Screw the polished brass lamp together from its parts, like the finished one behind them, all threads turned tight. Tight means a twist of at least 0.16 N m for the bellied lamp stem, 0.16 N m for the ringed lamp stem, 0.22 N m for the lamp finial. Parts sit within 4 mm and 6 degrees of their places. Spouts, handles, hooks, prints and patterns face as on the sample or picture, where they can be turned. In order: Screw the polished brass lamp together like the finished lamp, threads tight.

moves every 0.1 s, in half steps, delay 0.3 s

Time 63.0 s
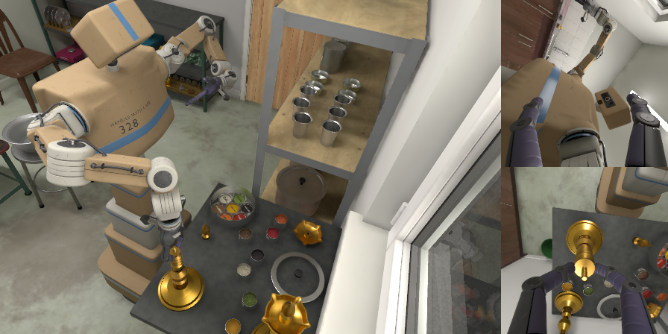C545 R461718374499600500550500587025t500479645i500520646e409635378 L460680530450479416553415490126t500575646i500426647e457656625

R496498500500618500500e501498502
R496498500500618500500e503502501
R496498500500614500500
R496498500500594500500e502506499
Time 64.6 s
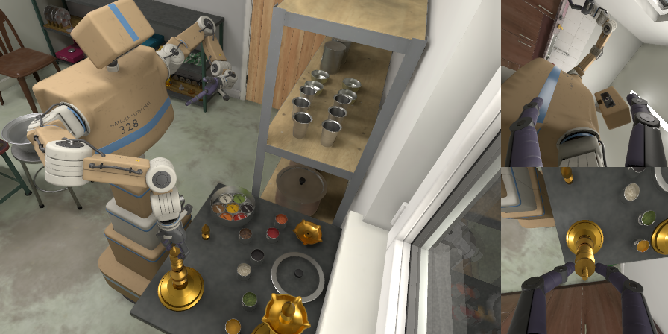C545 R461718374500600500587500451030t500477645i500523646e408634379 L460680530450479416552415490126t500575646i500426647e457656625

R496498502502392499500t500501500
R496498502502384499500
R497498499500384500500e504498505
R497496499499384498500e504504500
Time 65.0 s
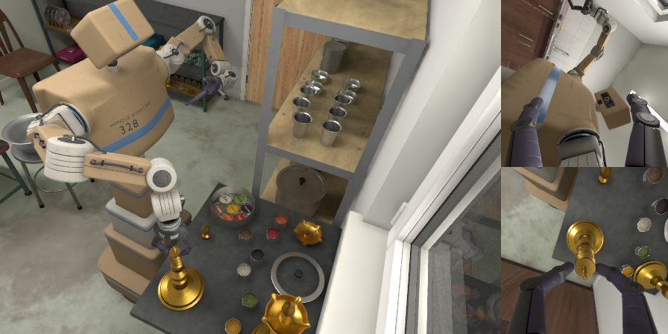C545 R461718374500600500599500516032t500476645i500524646e408632380 L460680529450479416552415490126t500575646i500426647e457656625

R497498499500384500500
R496498500500386500500e503502503
R497496499500384500500e502506499
R496498500500384500500
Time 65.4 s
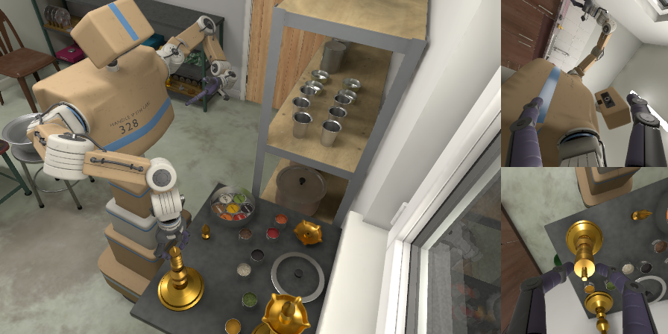C545 R461718374499600500554500584031t500476645i500524646e409631380 L460680529450479416552415490126t500575646i500426647e457656625

R497498499500386500500e503500503
R497498499500386500500
R497498499500384500500e503502501
R496498502500384500500e502504499
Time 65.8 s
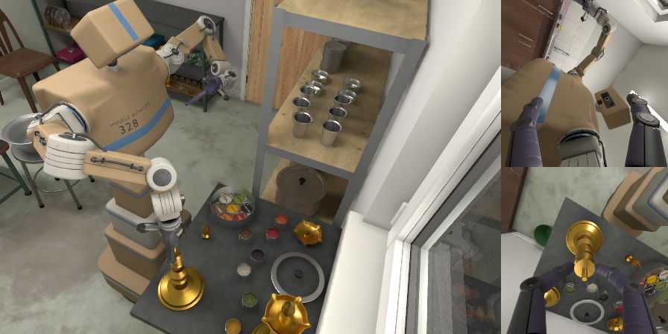C545 R461718374499600500474500597031t500476645i500524646e409631380 L460680529450479416552415490126t500575646i500426647e457656625

R496498500500384500500e501508497
R496498500500386500500
R496498500502384499500e503502501
R498496501502384499500
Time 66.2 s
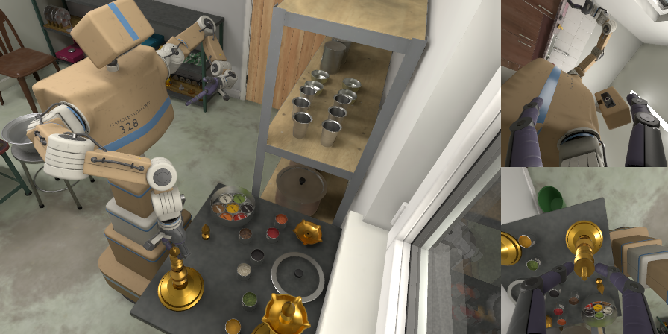C545 R461718374499600499411500546031t500476645i500524646e409632380 L460680529450479416553416490126t500575646i500426647e457656625

R497498499500386500500e500502500
R496498500499386498500e501506497
R496498500500390500500
R497498499500406500500e503502501
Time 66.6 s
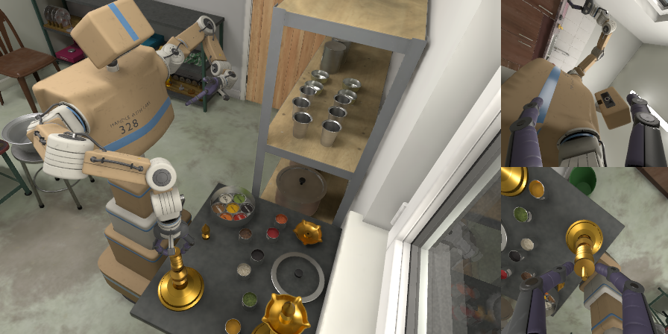C545 R461718374500600500407500464031t500476645i500524646e408631380 L460680530450479416552415490126t500575646i500426647e457656625

R497498499500430500500
R496500500500462500500
R496498500
hold
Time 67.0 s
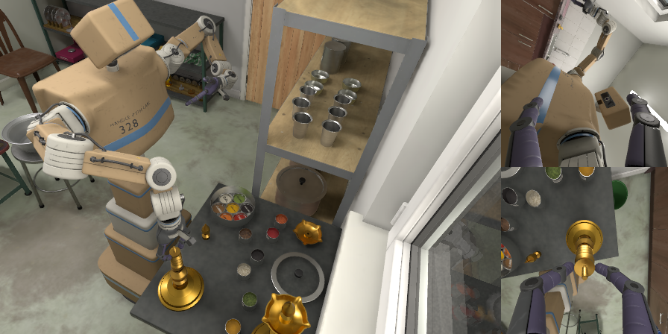C545 R461718374500600500449500414031t500476645i500524646e408631380 L460679530450479416552415490126t500575646i500426647e457656625

hold
R497498499t500499500i500496500
R497498499502506499500
R497498499502518499500t500499501i500499501
R497498499500532500500t500508498i500489496
